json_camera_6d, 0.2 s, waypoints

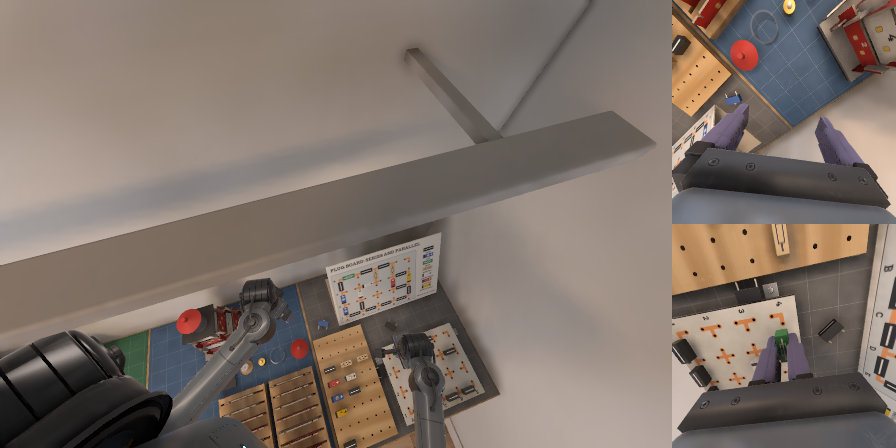R 215 435 838, 0 49 87, -31 -83 47, 15. L -194 277 799, 0 49 87, -84 -47 27, 94. Base. Camera 1020, 0 -49 -87
{"right": {"position": [0.215, 0.435, 0.838], "rotation": [-0.952, 0.266, -0.153, -0.307, -0.827, 0.471], "gripper": 0.015}, "left": {"position": [-0.194, 0.277, 0.799], "rotation": [-0.536, 0.734, -0.417, -0.845, -0.465, 0.265], "gripper": 0.094}, "base": [0.000, 0.000, 0.000]}

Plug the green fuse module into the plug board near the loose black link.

{"right": {"position": [0.215, 0.443, 0.854], "rotation": [-0.952, 0.267, -0.151, -0.307, -0.829, 0.468], "gripper": 0.000}, "left": {"position": [-0.194, 0.278, 0.799], "rotation": [-0.536, 0.734, -0.418, -0.844, -0.465, 0.266], "gripper": 0.094}, "base": [0.000, 0.000, 0.000]}
